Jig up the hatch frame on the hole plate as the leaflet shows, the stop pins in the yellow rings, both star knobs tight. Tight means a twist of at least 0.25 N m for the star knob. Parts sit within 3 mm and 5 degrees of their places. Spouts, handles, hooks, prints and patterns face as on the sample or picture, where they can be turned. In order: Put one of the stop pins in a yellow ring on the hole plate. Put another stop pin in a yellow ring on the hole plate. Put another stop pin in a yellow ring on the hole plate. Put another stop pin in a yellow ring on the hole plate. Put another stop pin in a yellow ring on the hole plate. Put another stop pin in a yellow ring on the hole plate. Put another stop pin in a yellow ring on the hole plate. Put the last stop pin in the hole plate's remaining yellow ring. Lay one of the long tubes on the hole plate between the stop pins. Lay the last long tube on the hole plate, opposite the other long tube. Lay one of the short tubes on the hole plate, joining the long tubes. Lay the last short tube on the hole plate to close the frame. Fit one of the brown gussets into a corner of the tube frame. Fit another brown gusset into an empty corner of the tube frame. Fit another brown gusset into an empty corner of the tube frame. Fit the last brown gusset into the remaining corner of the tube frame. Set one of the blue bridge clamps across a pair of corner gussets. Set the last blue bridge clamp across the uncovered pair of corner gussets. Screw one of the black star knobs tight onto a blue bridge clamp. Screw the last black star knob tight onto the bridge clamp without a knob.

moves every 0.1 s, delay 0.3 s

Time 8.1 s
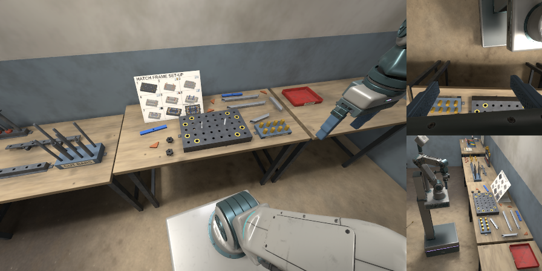C549 R590573316500600500405500469110e547527239 E482549

hold
B500500498
B499500491
B498500481
B497500470
B497500462
B496500454
B495500446
R501500499 B494500439
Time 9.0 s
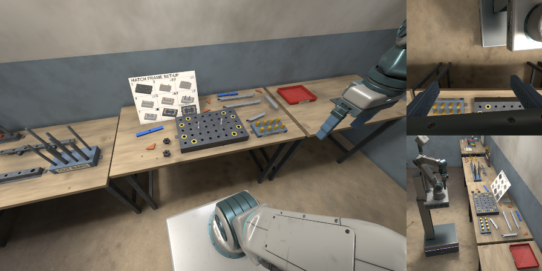C549 R590573316500600500405500469110e547527239 E482549

B493500433
B493500428
B493501422
B493501418
B492501416
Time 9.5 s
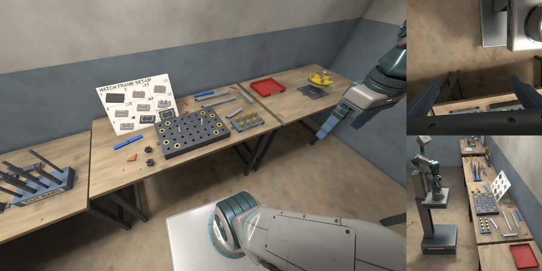C549 R590573316500600500405500469110e547527239 E482549

B492501415
B491501414
B492501414
B492501416
B492501419
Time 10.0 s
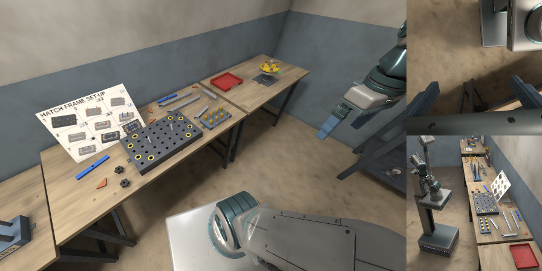C549 R590573316500600500405500469110e547527239 E482549

B492501423
B493501428
B494501434
B495501440
B495501447
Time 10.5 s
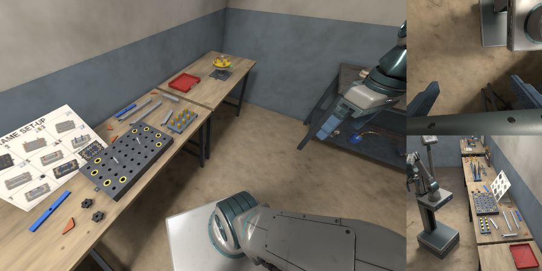C549 R590573316500600500405500469110e547527239 E482549

B496500455
B497500464
B498500473
R499500501 B498500482
B499500491
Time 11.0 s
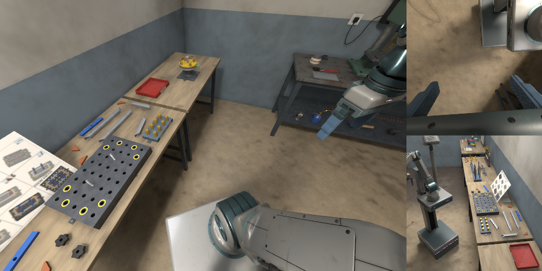C549 R590573316500600500405500469110e547527239 E482549

B503500498
B512500503
B524500505
B535501507
B544501508
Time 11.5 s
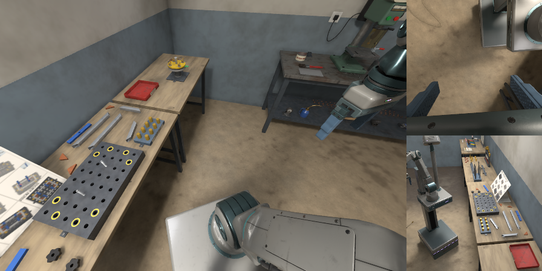C549 R590573316500600500405500469110e547527241 E482549

B552501509
B560501509
B565501511
B568501513
B569501513
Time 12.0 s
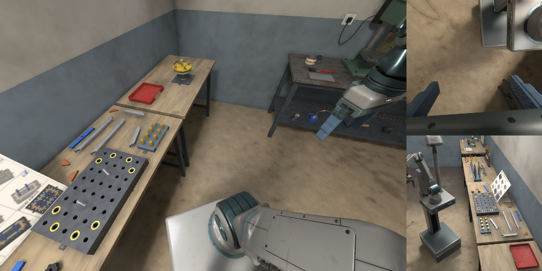C549 R590573316500600500405500469110e546527243 E482549

B569501513
B567501512
B562501512
B556501511
B548500509
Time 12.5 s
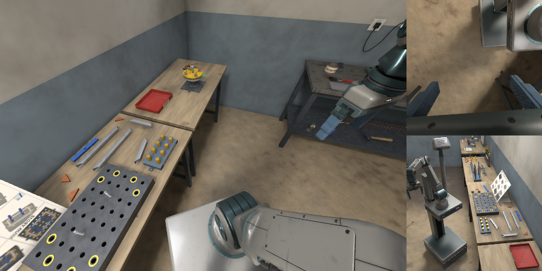C549 R590573316500600500405500469110e546527243 E482549

B539500506
B528500506
B517500505
B507500504
B502500509
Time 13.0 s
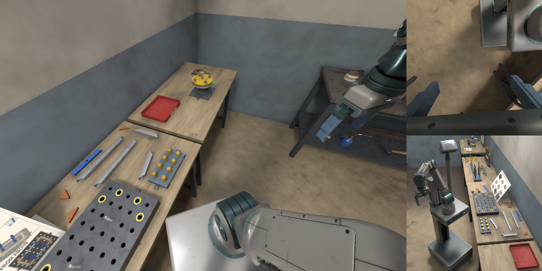C549 R590573316500600500405500469110e547527239 E482549

B501500522
R499500501 B502500538
B503500552
B504500562
B505500569
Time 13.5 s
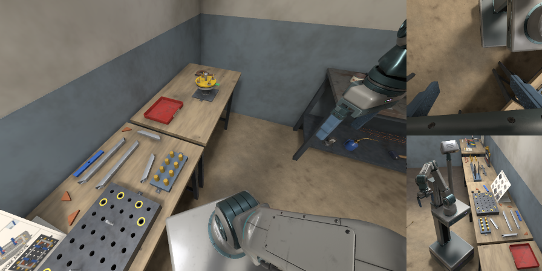C549 R590573316500600500405500469110e548527240 E482549

B506500574
B506500577
B506500578
B505500576
B505500570
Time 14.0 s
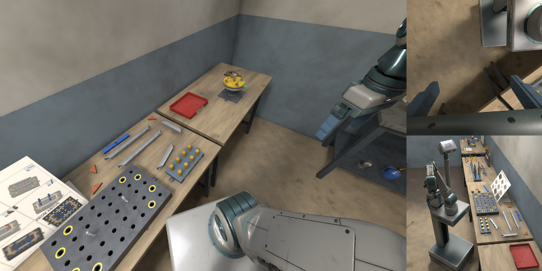C549 R589573316500600500405500469110e548527240 E482549

B504500562
B504500551
B503500539
B502500525
B500500511
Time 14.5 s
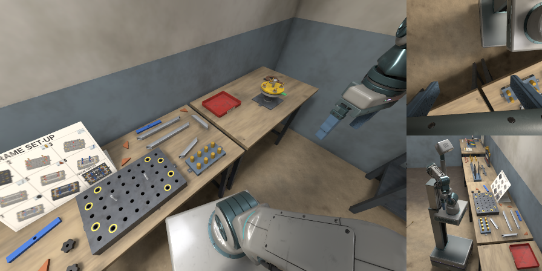C549 R589573316500600500405500469110e547527239 E482549

R501500499
hold
hold
hold
E501500
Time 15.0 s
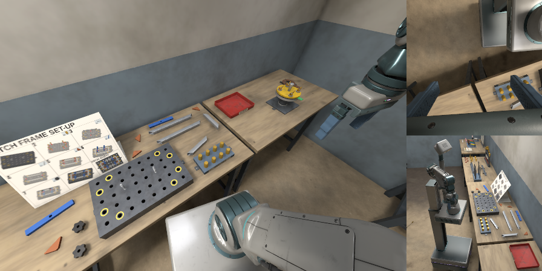C549 R590573316500600500405500469110e547527240 E482549

E516502
E544507
E579512
E608517
E625519
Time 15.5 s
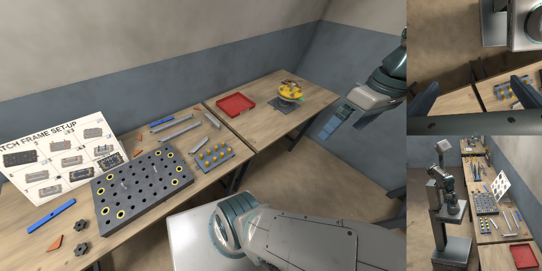C549 R594573311500600500403500474110e548527237 E485549

E624519
E605516
E571511
hold
hold
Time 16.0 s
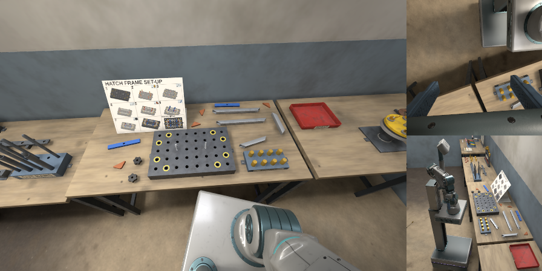C555 R624571246500600500405500532110e544525210 E519555

hold
hold
hold
hold
R501506511
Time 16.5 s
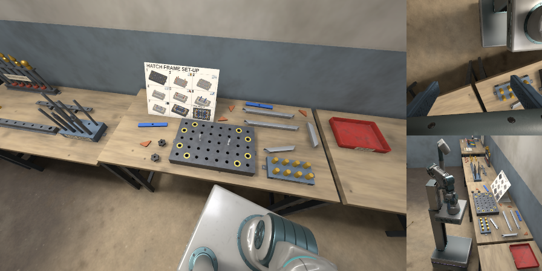C556 R625570230500600500411500545110e541525205 E526556

R501514523500499500500
R501527536500498500500
R501538542500498500500
R500545545500498500500
R499547546500498500500
R497547546
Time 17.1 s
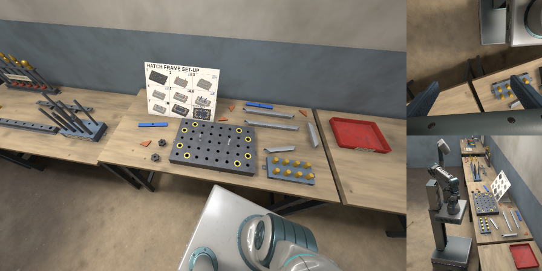C556 R626581243500600500410500543110e544523209 E526556

R495548545501499500460
R494548544501498500460
R494549543501498500460
R493549543500499500466
R491549543500499500500
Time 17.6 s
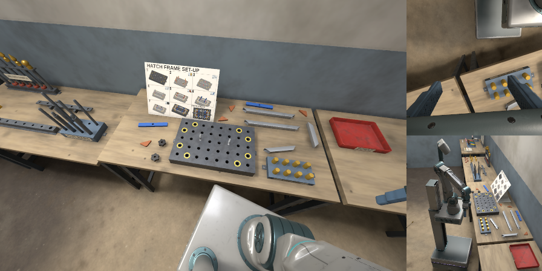C556 R624606266500600500408500540071e552518225 E526556

R490549542
R489550541501498499500
R489550541
R488550541501498500500
R487550539501498500500
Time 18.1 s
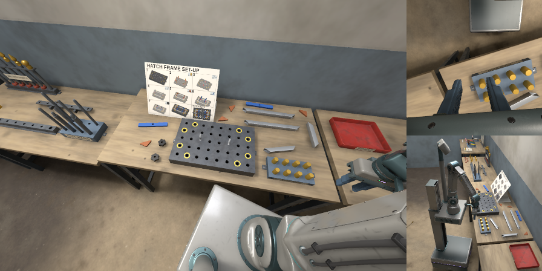C556 R618635290500600499407500537037e558517258 E526556

R488548535501498500500
R490540526
R493529517500499500500
R497515508
hold
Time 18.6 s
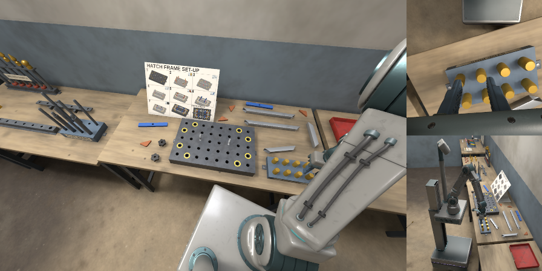C556 R612659307500600499406500535037e565527287 E526556

hold
hold
R500509501e503505507
R500518502e509510513
R500522502e513511514
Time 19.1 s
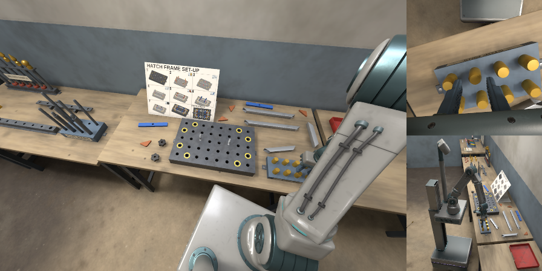C556 R612661309500600499406500534037e566529290 E526556

R501521501501500500500e514510511
R500516500e511508508
R500510500e507505505
R500504500e503502502
Re501501500
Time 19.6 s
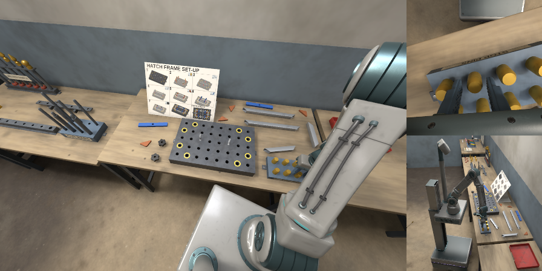C556 R612671309500600500406500535037e572535296 E526556

hold
R500500500500500500463
hold
hold
hold
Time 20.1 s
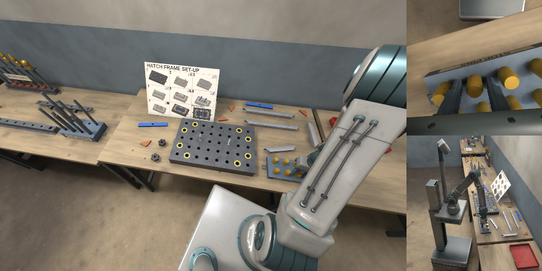C556 R612672309500600500406500535026e573535297 E526556

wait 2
R500488500
R498474501
R490461504
R479457508
R464464515
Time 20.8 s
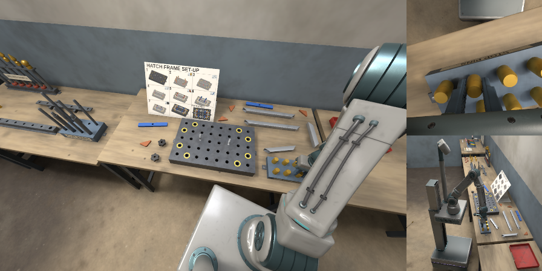C556 R611665310500600500406500535023e569532294 E526556

R452476520
R445487523
R443494524
R443500523e473499498
R443504524
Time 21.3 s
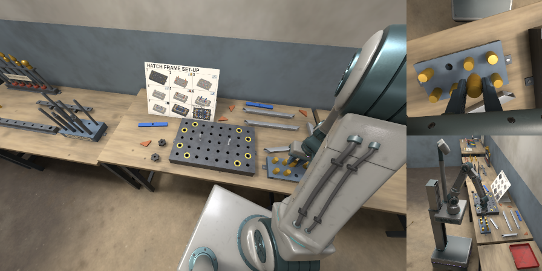C556 R589651319500600500406500535023e551523281 E526556

R445508523
R450511521
R462514516
R476514510
R489509505
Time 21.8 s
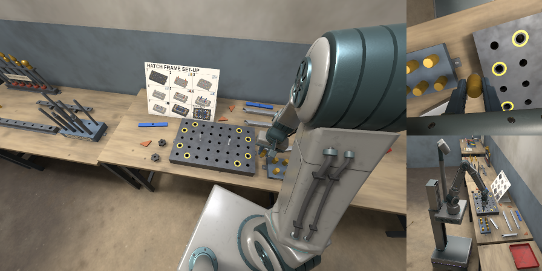C556 R561655331500600500406500534023e538525283 E526556

R498503501500500500500
hold
R501499500
R500500500
R499502501
